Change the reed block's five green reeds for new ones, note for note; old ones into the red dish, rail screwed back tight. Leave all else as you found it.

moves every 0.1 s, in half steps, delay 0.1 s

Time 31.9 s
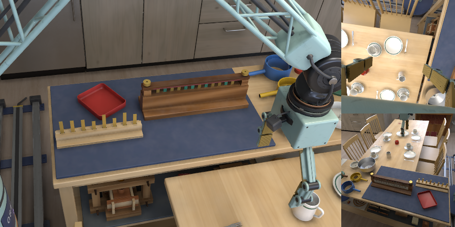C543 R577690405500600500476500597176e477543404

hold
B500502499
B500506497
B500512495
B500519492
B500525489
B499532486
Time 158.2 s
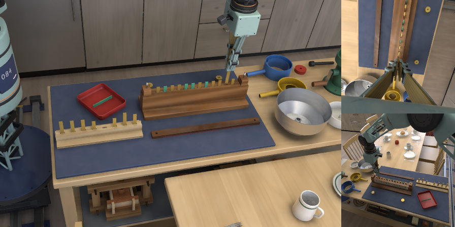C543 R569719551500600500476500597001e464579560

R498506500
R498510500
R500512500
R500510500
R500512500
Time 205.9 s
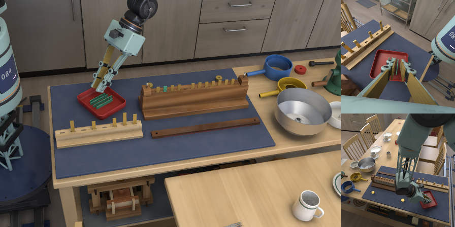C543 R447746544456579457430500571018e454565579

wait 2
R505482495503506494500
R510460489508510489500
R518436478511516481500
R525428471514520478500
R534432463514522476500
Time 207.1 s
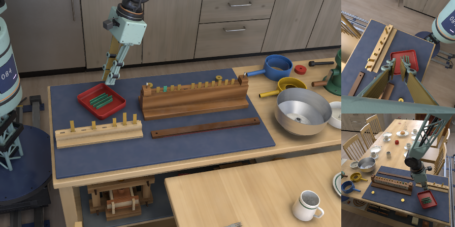C543 R461725529475595483453504588018e428540554

R567500421514522474500
R571506420512520474500
R571508420510520475500
R566508425510518475500
R552508441507514479500
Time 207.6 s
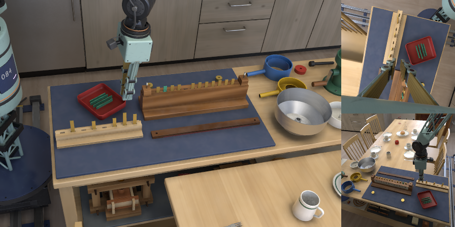C543 R479726510493600498471500596018e425542534

R537506459504510485500
R519504481
hold
hold
R500500502498500498500
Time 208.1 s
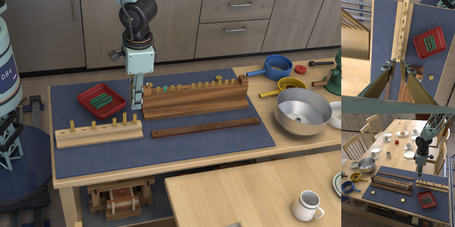C543 R483727504499600500475500597018e425543530

hold
hold
hold
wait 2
R500522502
R500542502
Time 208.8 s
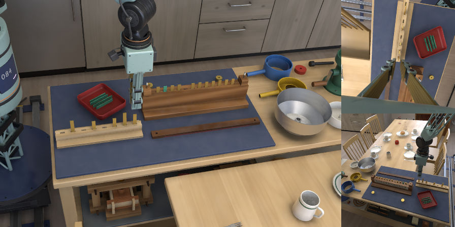C543 R483727504500600500476500597018e425544530

R500560500
R500562500
R500556500
R500546502
R498524502
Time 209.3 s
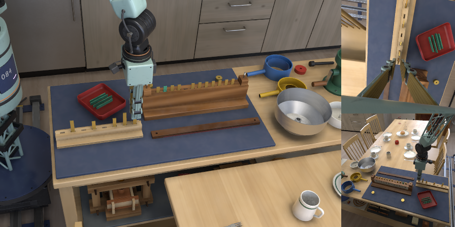C543 R484741504499600500476500597018e434553526

hold
hold
R500498500500500500482
hold
hold
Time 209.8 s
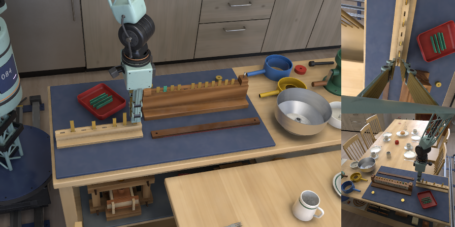C543 R483743504500600500476500597017e435553526

hold
hold
hold
hold
hold
R500478500
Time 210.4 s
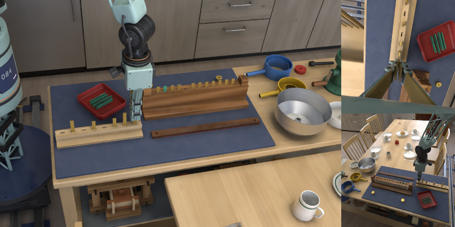C543 R483743504500600500476500597001e435553526

R500452500
R500426500
R500416500
R502402500
R505390505
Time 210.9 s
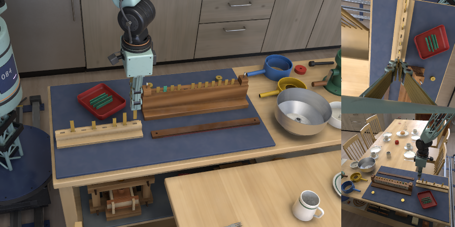C543 R483725504500600500476501597001e423542531

R522398518
R541414533
R565446551
R581472565
R594492573
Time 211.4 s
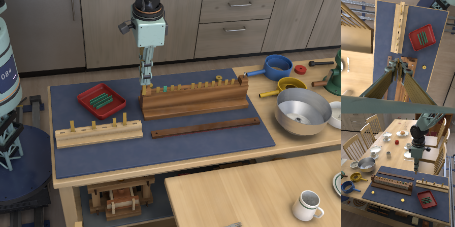C543 R495706514499600499476500597001e419536541

R595500576
R593502575
R591504575
R591504575
R586508570
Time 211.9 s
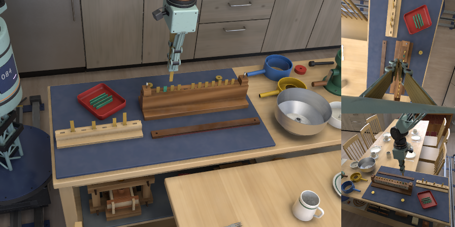C543 R518706533498600499476500597001e432544551

R568526555
R547546538
R524564518
R509572507
R500562500
